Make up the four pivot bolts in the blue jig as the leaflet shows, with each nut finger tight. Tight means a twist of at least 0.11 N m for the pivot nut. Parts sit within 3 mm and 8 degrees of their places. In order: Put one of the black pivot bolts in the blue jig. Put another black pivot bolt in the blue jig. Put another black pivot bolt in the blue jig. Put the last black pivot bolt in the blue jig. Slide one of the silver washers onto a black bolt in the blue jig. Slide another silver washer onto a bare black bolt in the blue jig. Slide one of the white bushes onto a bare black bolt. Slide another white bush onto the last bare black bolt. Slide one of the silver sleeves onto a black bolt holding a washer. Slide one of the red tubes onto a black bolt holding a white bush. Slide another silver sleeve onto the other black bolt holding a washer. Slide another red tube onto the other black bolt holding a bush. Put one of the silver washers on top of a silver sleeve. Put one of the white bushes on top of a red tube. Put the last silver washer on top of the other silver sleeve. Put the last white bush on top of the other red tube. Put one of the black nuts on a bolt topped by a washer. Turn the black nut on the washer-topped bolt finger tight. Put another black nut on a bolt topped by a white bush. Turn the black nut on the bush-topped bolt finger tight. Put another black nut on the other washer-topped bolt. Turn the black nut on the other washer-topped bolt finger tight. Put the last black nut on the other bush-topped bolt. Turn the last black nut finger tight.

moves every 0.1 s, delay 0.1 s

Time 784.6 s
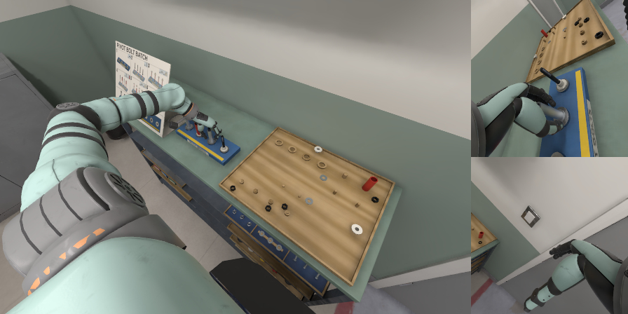C551 R627519247500600500565500576080t513490603i518589604m503590605e611518169 L470633390500600503400500505028t512481604i520440606m505440605e411565334 E540547

hold
hold
L500492499t500502500i500498500m500498500
L500483499t500503500i500497500m500497500
L500472499
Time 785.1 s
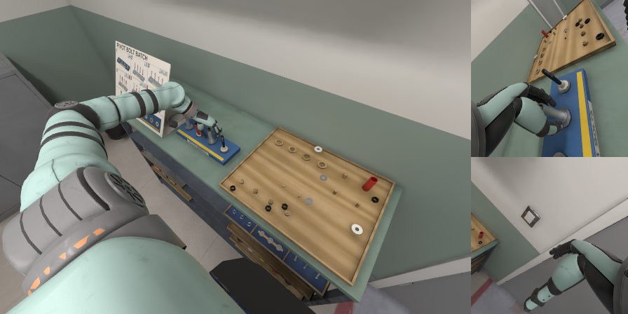C551 R627519247500600500565500576080t513490603i518589604m503590605e611518169 L470630390500600503400500505030t512482604i520439606m505439606e410562334 E540547

L502464498
L514466492
L528473486499501500500
L538482483499502500500
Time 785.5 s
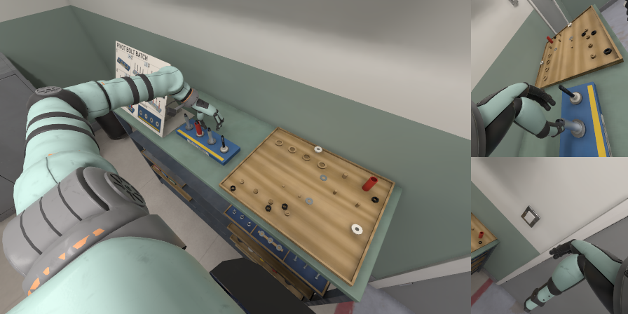C551 R627519247500600500565500576080t513490603i518589604m503590605e611518169 L476616387500600503400499505033t512483604i520438606m505438606e410554334 E540547

L545490480e513502510
L547495478500501499500e515505511
L547496479500502499500e518509512
L547496479
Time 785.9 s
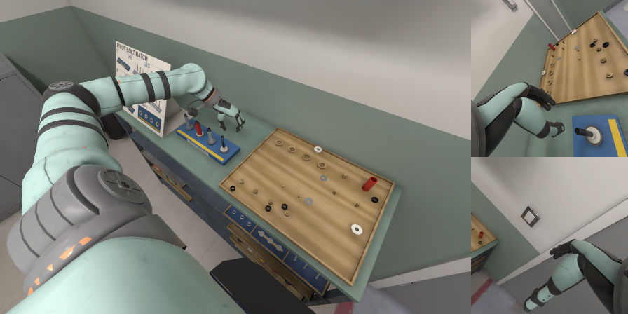C551 R627519247500600500565500576080t513490603i518589604m503590605e611518169 L497614378500600503400499508033t512483604i520438606m505438606e416556339 E540547

L546496478499501500500
L547498478499502500500
L547498479500502499500
L546498479
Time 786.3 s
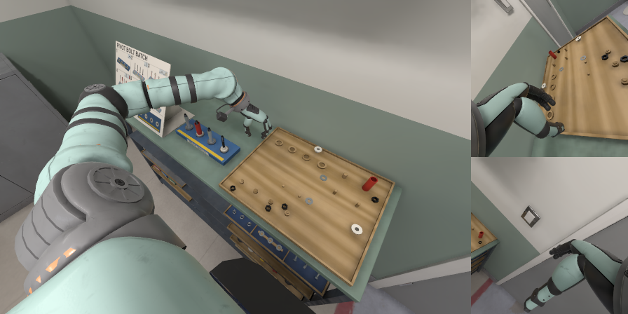C551 R627519247500600500565500576080t513490603i518589604m503590605e611518169 L518613368499600502401499510033t512483604i520438606m505438606e428562345 E540547

L546498479500501499500
L546498478
L547498478500502500500
L547498479
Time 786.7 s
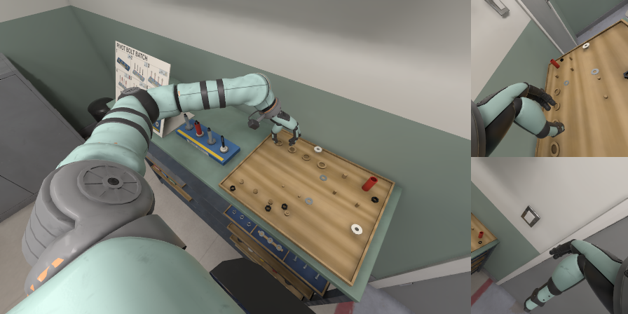C551 R627519247500600500565500576080t513490603i518589604m503590605e611518169 L539613359499600501401499512033t512483604i520438606m505438606e445567349 E540547

L546499479500501499500
L546499479500501499500
L546498479500502499500
L546498479
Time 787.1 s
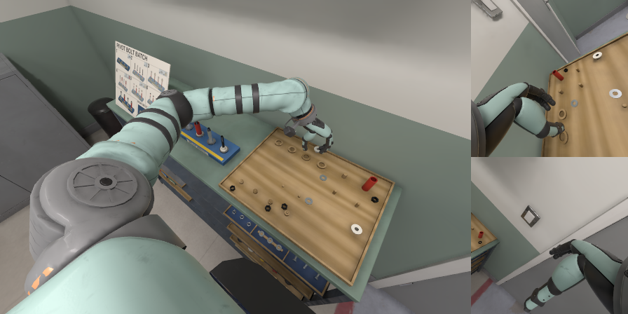C551 R627519247500600500565500576080t513490603i518589604m503590605e611518169 L560613349499600501401499514033t512483604i520438606m505438606e465570349 E540547

L545499479500501499500
L545499479500501499500
L546500479500501499500
L545504480500502499500
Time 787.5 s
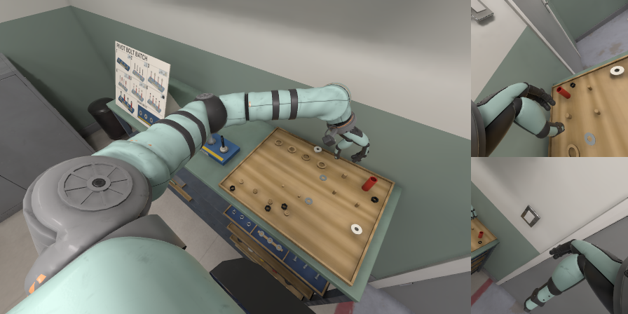C551 R627519247500600500565500576080t513490603i518589604m503590605e610518169 L581614340499600500401499516033t512483604i520438606m505438606e486571344 E540547

L543509481
L535515484
L525519489501501499500
L513517494
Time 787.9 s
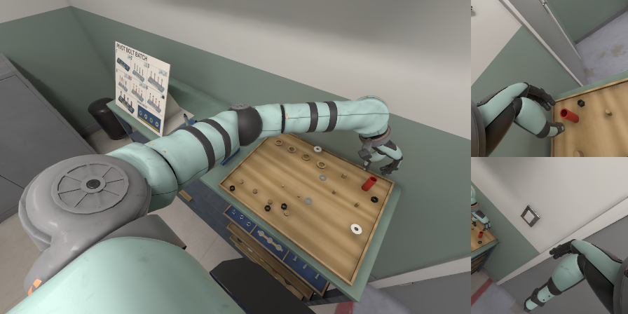C551 R627519247500600500565500576080t513490603i518589604m503590605e610518169 L598620333499600500402499519033t512483604i520438606m505438606e502573333 E540547

L503512498500500499500
L499505501
hold
L498499500
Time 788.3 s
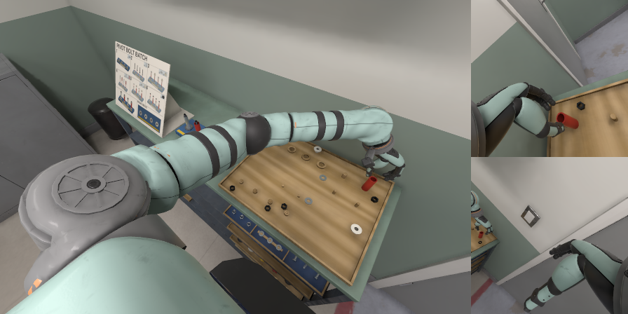C551 R627519247500600500565500576080t513490603i518589604m503590605e610518169 L599624332500600500402500519033t512483604i520438606m505438606e504574331 E540547

hold
hold
hold
hold
L497498501
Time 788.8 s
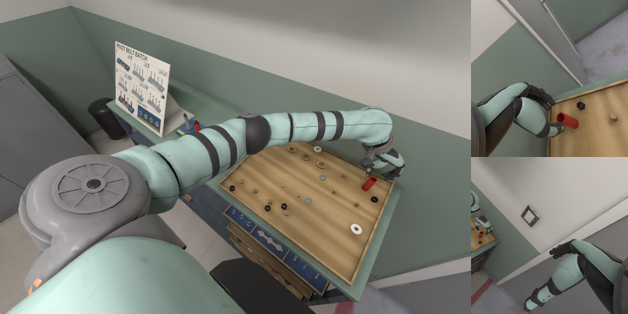C551 R627519247500600500565500576080t513490603i518589604m503590605e610518169 L599624332500600500402500519033t512483604i520438606m505438606e504574331 E540547

hold
hold
hold
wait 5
L498503499
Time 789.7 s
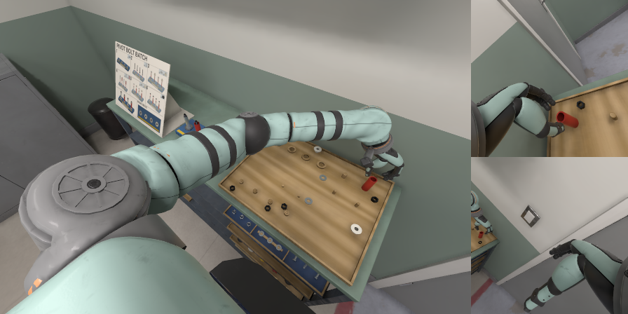C551 R627519247500600500565500576080t513490603i518589604m503590605e610518169 L599624333500600500402500519033t512483604i520438606m505438606e504574331 E540547

L499508499
L499512500
L498516500
L498518500
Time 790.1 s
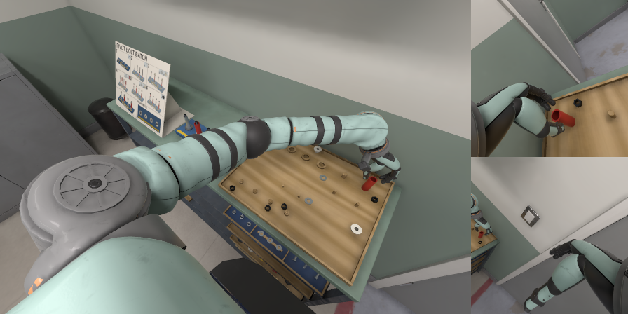C551 R627519247500600500565500576080t513490603i518589604m503590605e610518169 L599630332500600500402500519033t512483604i520438606m505438606e504577329 E540547

L499519500
L498516500
L498512499
L498507499
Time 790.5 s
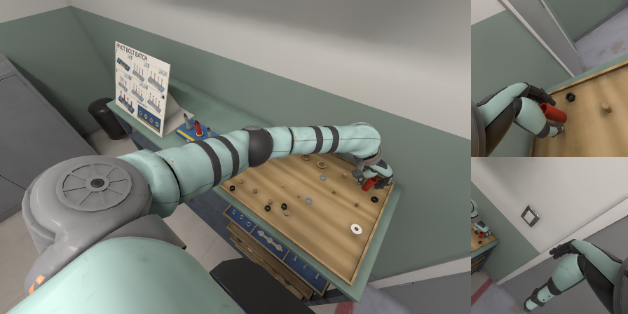C551 R627519247500600500565500576080t513490603i518589604m503590605e610518169 L599638332500600500402500519033t512483604i520438606m505438606e506581326 E540547

L498503500
hold
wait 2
Lt500494500i500507500m500506500
hold
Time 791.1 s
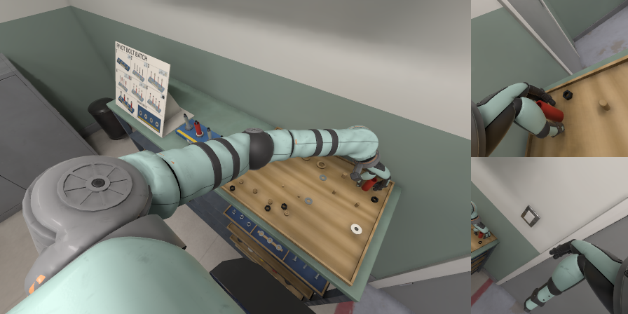C551 R627519247500600500565500576080t513490603i518589604m503590605e610518169 L599639333500600500402500519033t512483604i520438606m505438606e506581326 E540547

Li500508500m500506500
Lt500495500i499508500m500506500
Lt500496500i500507500m500506500
Lt500496500i500504499m500506500
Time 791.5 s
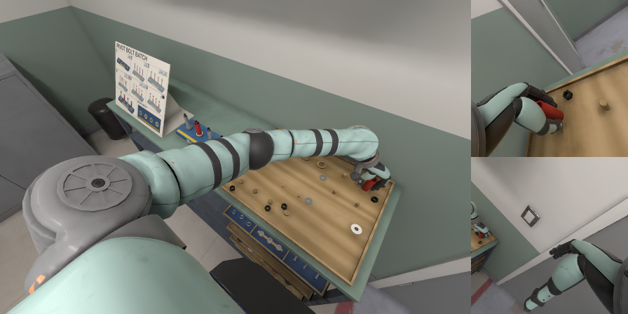C551 R627519247500600500565500576080t513490603i518589604m503590605e610518169 L599639333500600500402500519018t512477605i520447606m505446606e506581326 E540547

Lt501499500i500504499m500502500
Lt501494498i499505498m500502498
Lt501492498i499506499m500502498
Lt501491498m500503499
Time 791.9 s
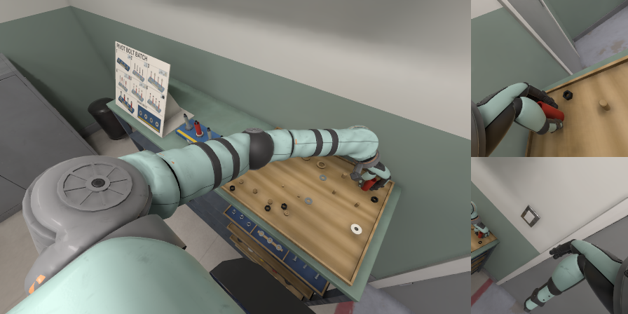C551 R627519247500600500565500576080t513490603i518589604m503590605e610518169 L599639333500600500402500519017t512478605i521449606m505448605e506581326 E540547

Lm500503499
hold
Lt501494499m500502499
hold
hold
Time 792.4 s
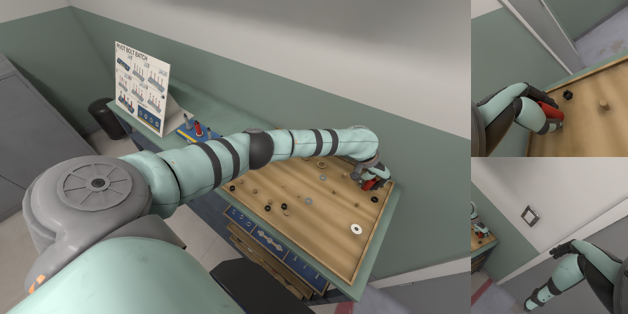C551 R627519247500600500565500576080t513490603i518589604m503590605e610518169 L599639333500600500402500519016t512477605i521449606m506448605e506581326 E540547

Li499503499
hold
hold
hold
Lt502494499
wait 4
L499494499
L498489500
L496481501
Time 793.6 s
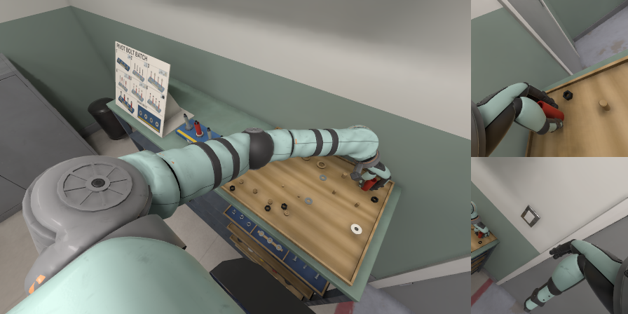C551 R627519247500600500565500576080t513490603i518589604m503590605e610518169 L599638332500600500402500519016t513477605i521448606m506448605e505580327 E540547

L492474502
L479472507e478490523
L465472512e465491530
L457476515499501500500e459493528
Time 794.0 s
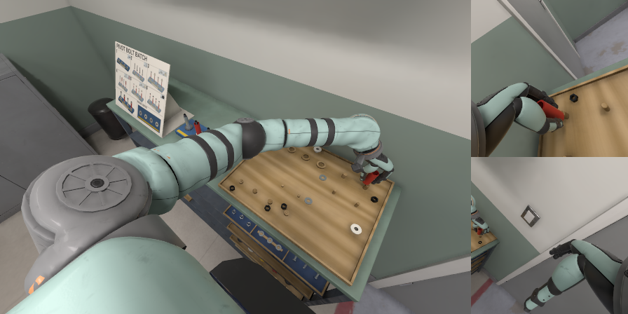C551 R627519247500600500565500576080t513490603i518589604m503590605e610518169 L592627335500600501402500518016t514477605i521448606m506448605e495576337 E540547

L454480517
L455482517
L455483516
L454484516
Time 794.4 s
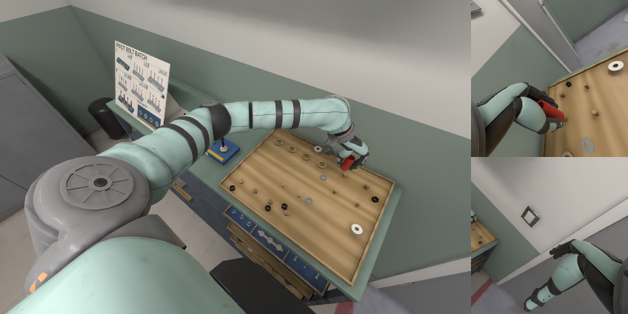C551 R627518247500600500565500576080t513490603i518589604m503590605e610518169 L574619342501600500402500519016t514477605i521448606m506448605e475573346 E540547

L453486517
L453487517499501500500
L454487518
L454488518500501501500
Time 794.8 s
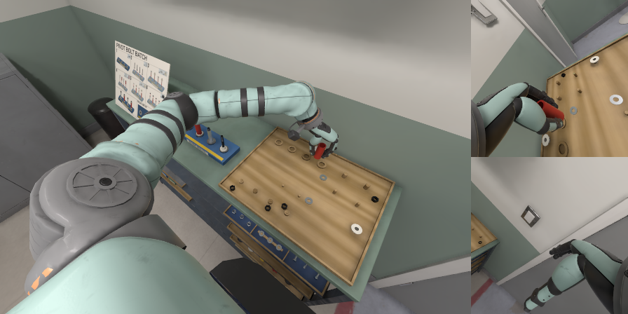C551 R627519247500600500565500576080t513490603i518589604m503590605e610518169 L553613350501600500402501520016t514477605i521448606m506448605e456569349 E540547

L453488517500501501500
L453489517
L453490517
L453491517
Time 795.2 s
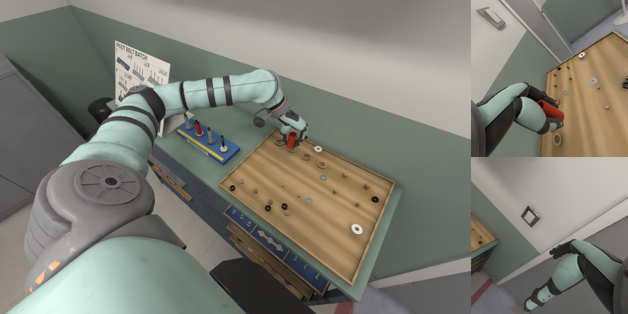C551 R627518247500600500565500576080t513490603i518589604m503590605e611518169 L533609358501600501402500520016t514477605i521448606m506448605e437563348 E540547

L453491518
L454492518499501500500
L453494518
L453496518
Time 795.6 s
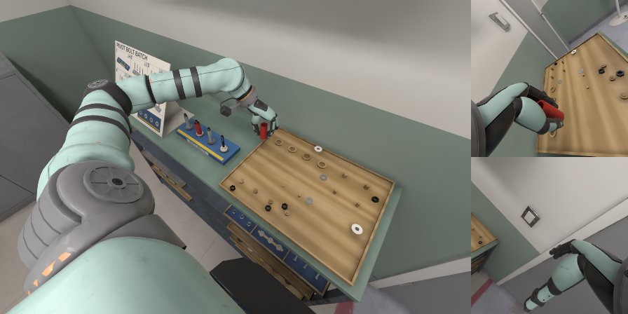C551 R627518247500600500565500576080t513490603i518589604m503590605e611518169 L513606366501600500402501521016t514477605i521448606m506448605e423557343 E540547

L453497517
L453500517
L455504517500501501500
L463510514
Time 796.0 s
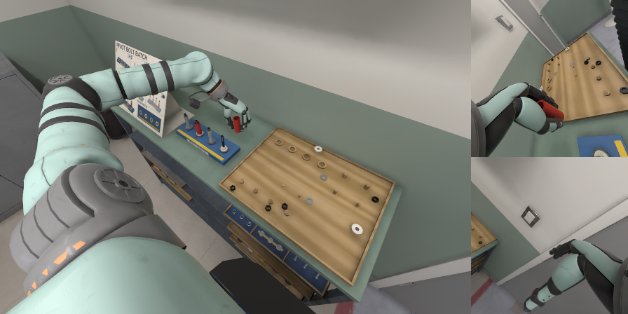C551 R627518247500600500565500576080t513490603i518589604m503590605e611518169 L492606374501600500402501522016t514477605i521448606m506448605e413551337 E540547

L473514509
L485513504
L495509501
L499504499
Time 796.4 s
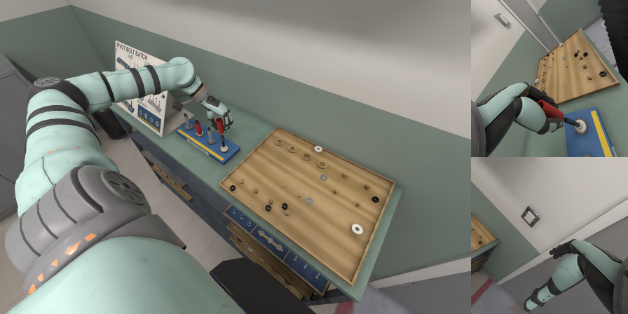C551 R627518247500600500565500576080t513490603i518589604m503590605e611518169 L483612378500600499403500522016t514477605i521448606m506448605e411553335 E540547

hold
L500498499
hold
hold
hold
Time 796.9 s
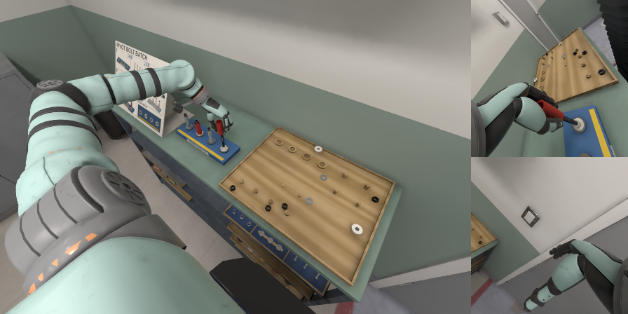C551 R627518247500600500565500576080t513490603i518589604m503590605e611518169 L483613378500600500403500522016t514477605i521448606m506448605e411553335 E540547

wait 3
L500503499498500500500
L501508500496500501500
L501511500497500501500
L500513499
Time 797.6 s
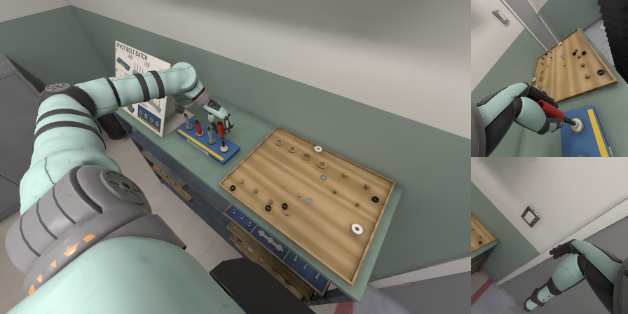C551 R627518247500600500565500576080t513490603i518589604m503590605e611518169 L483617378499600496402500522016t514477605i521448606m506448605e413556337 E540547

L499516498
L499517498
L500517499e505510502
L500516499e505509502
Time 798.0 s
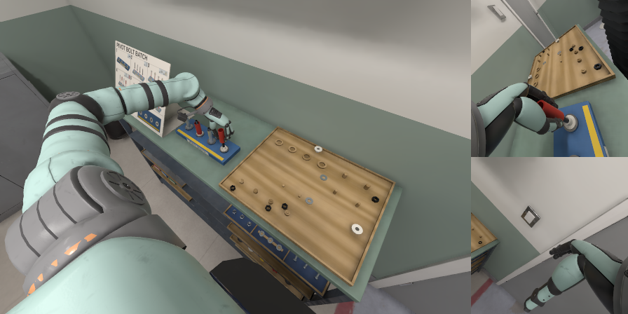C551 R627519247500600500565500576080t513490603i518589604m503590605e611518169 L483625378499600495402500522016t514477605i521448606m506448605e414561337 E540547

L500512499e504507502
L499508499e502506501
L500504499
L500502499
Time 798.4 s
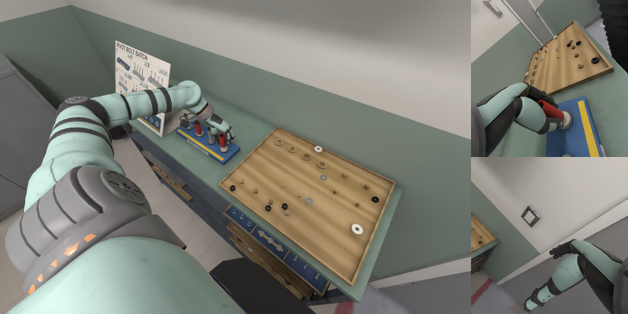C551 R627518247500600500565500576080t513490603i518589604m503590605e611518169 L483630378499600495402500522016t514477605i521448606m506448605e415564337 E540547

L500502499
L499502499
L499501499
hold
